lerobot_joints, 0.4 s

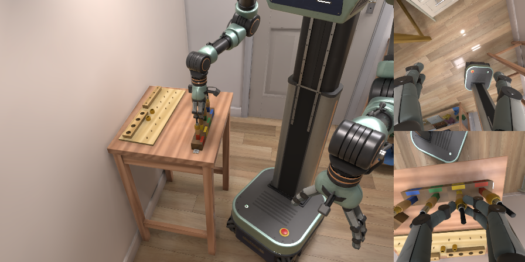R joints -25 14 112 13 -84 -21, 288 -288 114, 4 2 -100, 90 44 4, 11, tips 0 -13 144, 12 14 146, -12 15 146. L joints 22 15 86 15 -108 89, 524 335 253, 0 0 -100, 0 -100 0, 126, tips 0 75 145, 12 -74 147, -12 -74 147. Torso joints 922. Base. Camera 972 410 850, -52 -56 -65, -69 72 -6
{"right_j1.pos": -25.0, "right_j2.pos": 13.6, "right_j3.pos": 112.2, "right_j4.pos": 13.0, "right_j5.pos": -84.4, "right_j6.pos": -21.3, "right_grip.pos": 9, "right_thumb_x.pos": 0.0, "right_thumb_y.pos": -13.4, "right_thumb_z.pos": 144.4, "right_index_x.pos": 11.5, "right_index_y.pos": 14.2, "right_index_z.pos": 146.2, "right_middle_x.pos": -11.5, "right_middle_y.pos": 14.7, "right_middle_z.pos": 145.6, "left_j1.pos": 22.1, "left_j2.pos": 15.2, "left_j3.pos": 86.1, "left_j4.pos": 14.8, "left_j5.pos": -108.4, "left_j6.pos": 88.9, "left_grip.pos": 100, "left_thumb_x.pos": 0.0, "left_thumb_y.pos": 75.1, "left_thumb_z.pos": 145.4, "left_index_x.pos": 11.5, "left_index_y.pos": -74.1, "left_index_z.pos": 146.5, "left_middle_x.pos": -11.5, "left_middle_y.pos": -74.1, "left_middle_z.pos": 146.5, "t1.pos": 922.2, "forward.pos": 0.0, "left.pos": 0.0, "turn_left.pos": 0.0}

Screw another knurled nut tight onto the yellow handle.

{"right_j1.pos": -24.8, "right_j2.pos": 11.1, "right_j3.pos": 112.3, "right_j4.pos": 8.9, "right_j5.pos": -85.2, "right_j6.pos": 29.2, "right_grip.pos": 0, "right_thumb_x.pos": 0.0, "right_thumb_y.pos": 14.1, "right_thumb_z.pos": 128.3, "right_index_x.pos": 11.5, "right_index_y.pos": -8.7, "right_index_z.pos": 135.5, "right_middle_x.pos": -11.5, "right_middle_y.pos": -8.1, "right_middle_z.pos": 134.9, "left_j1.pos": 22.1, "left_j2.pos": 15.1, "left_j3.pos": 86.1, "left_j4.pos": 14.8, "left_j5.pos": -108.4, "left_j6.pos": 88.9, "left_grip.pos": 100, "left_thumb_x.pos": 0.0, "left_thumb_y.pos": 75.2, "left_thumb_z.pos": 145.4, "left_index_x.pos": 11.5, "left_index_y.pos": -74.1, "left_index_z.pos": 146.5, "left_middle_x.pos": -11.5, "left_middle_y.pos": -74.1, "left_middle_z.pos": 146.5, "t1.pos": 922.1, "forward.pos": 0.0, "left.pos": -0.1, "turn_left.pos": 0.0}
